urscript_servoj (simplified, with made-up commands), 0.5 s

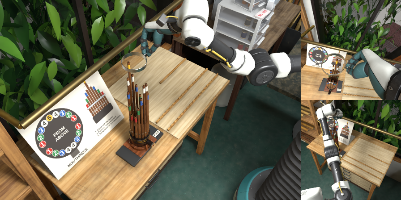R joints 87 23 46 -25 -95 57, 607 -554 520, 33 -2 -94, 11 -99 6, 0, tips 15 39 124, 24 53 125, 7 53 125, -10 43 56, -22 42 51. Torso joints 360. Base. Camera 1003 69 1136, -35 -54 -76, -84 55 0
servoj([1.5150, 0.3979, 0.8112, -0.4326, -1.6579, 0.9962])
rq_move(255)
set_thumb([0.015, 0.039, 0.124])
set_index([0.024, 0.053, 0.125])
set_middle([0.007, 0.053, 0.125])
set_ring([-0.010, 0.043, 0.056])
set_little([-0.022, 0.042, 0.051])
set_torso([0.360])
set_base([0.000, 0.000, 0.0000])

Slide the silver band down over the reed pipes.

servoj([1.4848, 0.4174, 0.8572, -0.3868, -1.6573, 0.9610])
set_thumb([0.015, 0.049, 0.121])
set_index([0.023, 0.047, 0.123])
set_middle([0.006, 0.048, 0.122])
set_ring([-0.010, 0.042, 0.056])
set_little([-0.021, 0.041, 0.052])
set_base([0.000, 0.000, -0.0001])
